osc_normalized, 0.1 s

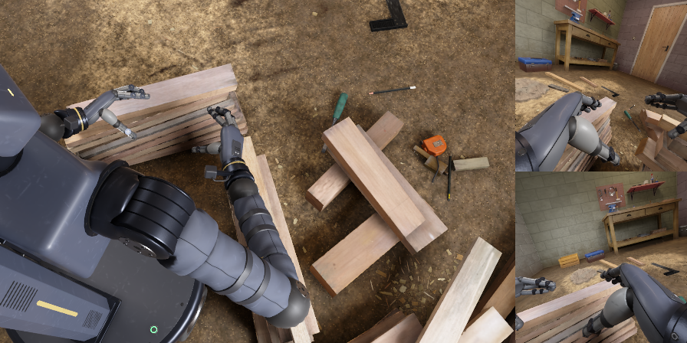R 407 -113 383, 21 83 -52, 94 -2 34, 95, tips 15 -9 124, 21 101 126, 4 102 125, -13 103 121, -27 99 105. L 382 67 373, 24 -78 -57, -96 -12 -24, 95, tips 15 8 124, 21 -101 126, 4 -102 126, -12 -103 121, -27 -99 105. Camera -72 -447 1575, 33 13 -93, 39 -92 1

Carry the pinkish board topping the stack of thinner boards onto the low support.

[0.065, 0.091, -0.008, -0.043, -0.019, 0.090, -0.98, 0.000, 0.000, 0.000, 0.000, 0.000, 0.000, 0.000, 0.000, 0.000, 0.000, 0.000, 0.000, 0.000, 0.000, 0.000, -0.011, 0.098, -0.013, 0.001, 0.010, 0.089, -0.97, 0.000, 0.000, 0.000, 0.000, 0.000, 0.000, 0.000, 0.000, 0.000, 0.000, 0.000, 0.000, 0.000, 0.000, 0.000]
